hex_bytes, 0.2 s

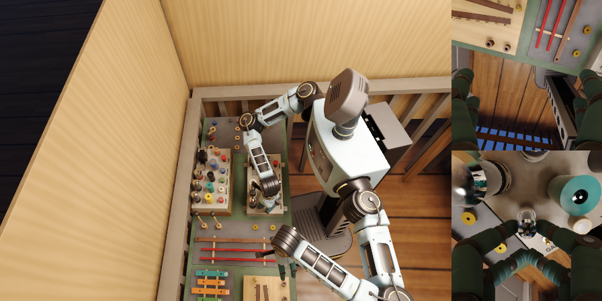R 46 1261 459, 0 100 0, 65 0 76, 14, tips 19 -15 130, 19 16 130, -19 5 127, -19 -5 127. L 70 1057 198, 0 100 0, -19 0 98, 112, tips 19 66 131, 19 -66 131, -19 -66 131, -19 66 131. Base. Camera 2176, -10 85 51, 99 12 0

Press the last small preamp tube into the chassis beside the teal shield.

7F6802852800800800FFF80087F79680076974580076E74A800897748800800800800800800000800800800800800800800800800800800800800800800
